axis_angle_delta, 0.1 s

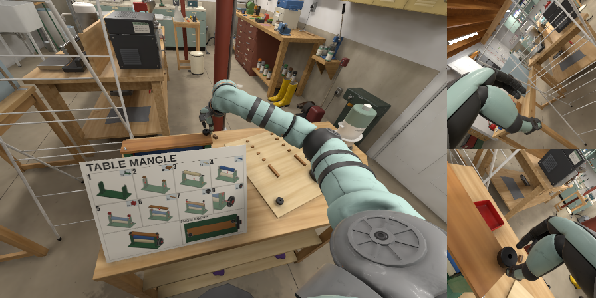R 617 -293 187, -1 0 -100, 100 -1 -1, 19, tips 8 16 105, 13 57 105, 5 36 63. L 497 397 361, 39 0 -92, -92 0 -39, 46, tips 12 -10 105, 17 -69 106, 3 -69 105. Base. Head -31 37. Camera 140 -45 600, 59 -42 -69, -52 -85 7

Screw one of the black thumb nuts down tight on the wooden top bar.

right position: 0.1 1.8 0.0; rotation: 0.10 -0.05 0.99 4.5; gripper: 1.6; thumb: 0.5 0.4 -0.1; index: 0.0 0.2 0.0; middle: 0.0 0.0 0.0
left position: -0.1 -0.1 0.1; rotation: -0.82 -0.57 -0.10 0.1; gripper: 4.6; thumb: 0.0 0.0 0.0; index: 0.0 -0.1 0.0
head: 0.1 0.0
